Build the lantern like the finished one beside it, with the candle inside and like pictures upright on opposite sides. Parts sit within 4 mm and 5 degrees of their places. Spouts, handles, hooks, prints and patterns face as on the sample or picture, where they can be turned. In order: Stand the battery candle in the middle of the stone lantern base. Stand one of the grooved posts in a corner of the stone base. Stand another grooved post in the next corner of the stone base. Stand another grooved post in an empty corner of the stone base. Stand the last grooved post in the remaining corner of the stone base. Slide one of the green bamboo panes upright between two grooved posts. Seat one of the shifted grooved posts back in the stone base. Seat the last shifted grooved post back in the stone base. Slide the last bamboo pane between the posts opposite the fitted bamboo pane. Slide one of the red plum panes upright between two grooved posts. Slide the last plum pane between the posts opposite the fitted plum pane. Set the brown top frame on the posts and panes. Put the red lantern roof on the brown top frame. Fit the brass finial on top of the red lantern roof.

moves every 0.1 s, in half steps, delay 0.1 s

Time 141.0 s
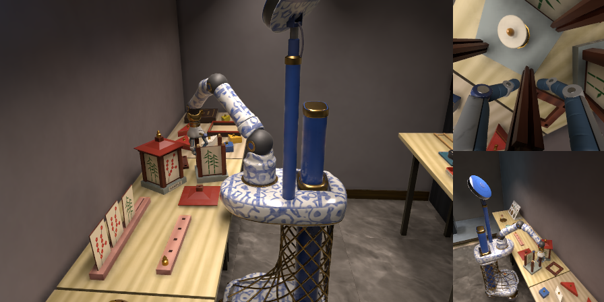C522 R452696731501600502401501485035t500474646i522513646m478512646e486591669

R500476500
R500450500
R501422498
R501404498e513468473
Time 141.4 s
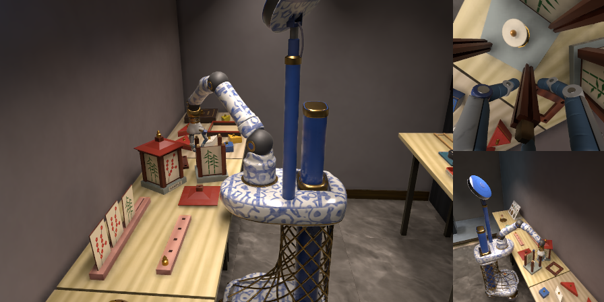C522 R453689731501600502401501485036t500474647i523513647m477513647e487589668

R499396497e514468471
R496396488e516468472
R491410463497502501500
R485430435497504501500
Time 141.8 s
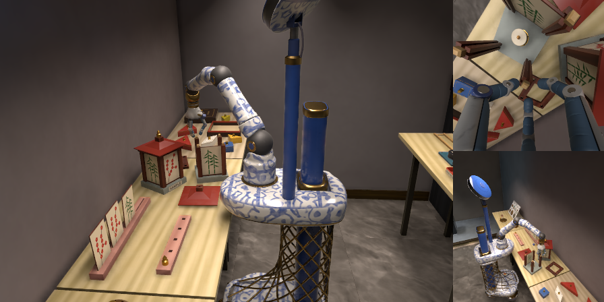C522 R452667729501600502401501485036t500474647i523513647m477513647e491581661

R479456412500504500500
R475480400500504500500
R474496394498506499500
R473506396498506499500
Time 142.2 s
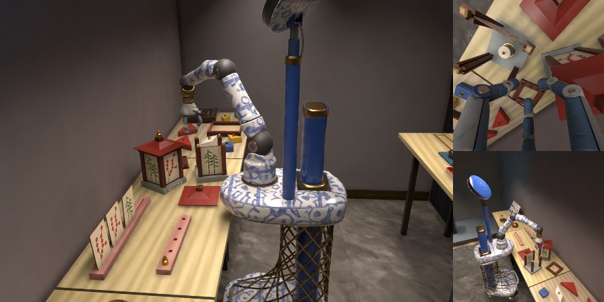C522 R447659709500600502401500489036t500474647i523513647m477513647e495572649

R470510396498506499500
R467508397498506499500t500503500i497498500m503499500
R464508399497506501500t500503499i496498499m504498499
R458510400497506501500t500502500i498499500m502499500
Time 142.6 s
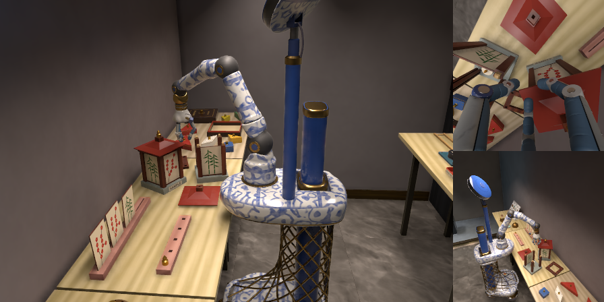C522 R440660687501600502400501494034t500475647i521512647m479513647e497567638

R454508403t500503499i496498499m504498499
R453508404500504500500t500506498i493496497m507496497
R450508405499506502500t500500501i501500500m499500500
R449510406497506501500t500498501
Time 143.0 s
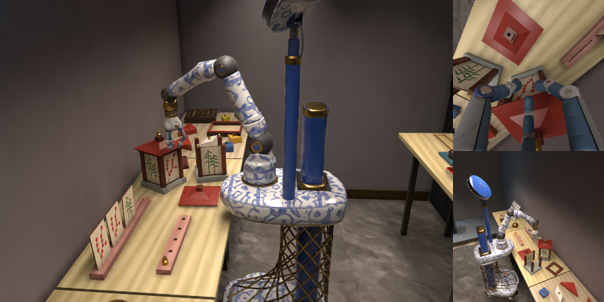C522 R430662666500600502400500497022t500480645i516509645m484509645e496566631

R445510409497506501500i504502502m496502502
R444510408499506502500
R444508408500506500500
R444508410499504502500
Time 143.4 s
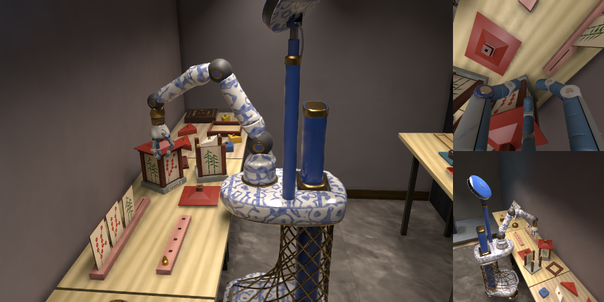C522 R418665646500600501400500502030t500477647i520511647m480511647e490568626

R441510411499504502500
R441508411499506502500
R442510409499506502500
R444512410499506502500
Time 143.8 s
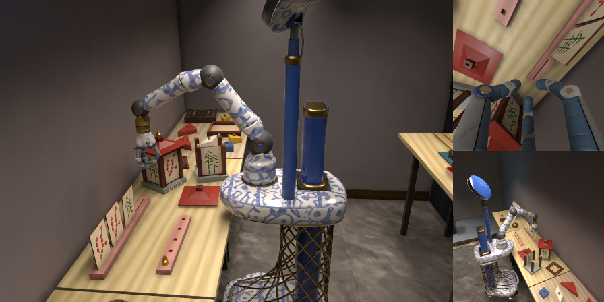C522 R405667626500600501400500506030t500477647i520511647m480511647e482573620

R443514412499506502500
R445518413
R451524422499504502500
R459530435499504502500
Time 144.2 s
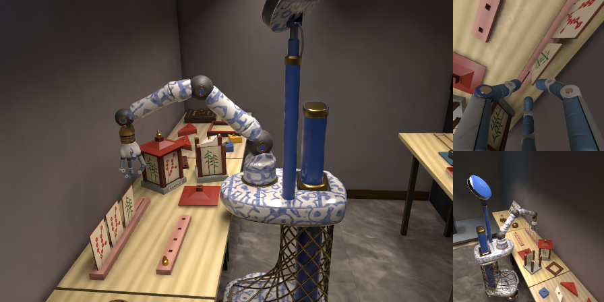C522 R393670607500600501400500510030t500477647i520511647m480511647e472581612

R474534459
R488532482499502502500
R495522497
R498512499
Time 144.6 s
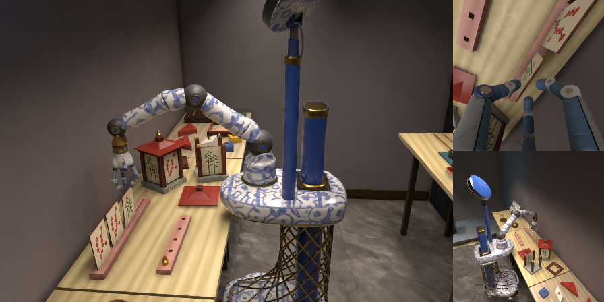C522 R388677599500600501401500512030t500477647i520511647m480511647e465589608

hold
hold
hold
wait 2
R499520502
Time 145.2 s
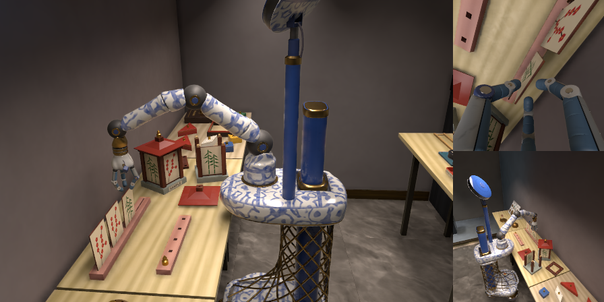C522 R388678599499600500401499512030t500477647i520511647m480511647e465589608

R498540503
R498544503
R501534503
R502520501
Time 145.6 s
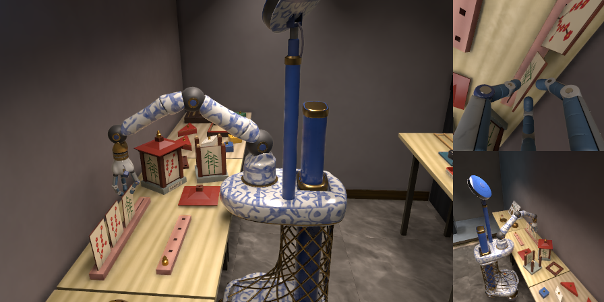C522 R387685600499600500401499512030t500477647i520511647m480511647e463592608

R500506500500500500500
hold
Rt500503500i497499500m503499500
Rt500505500i495498500m505497500
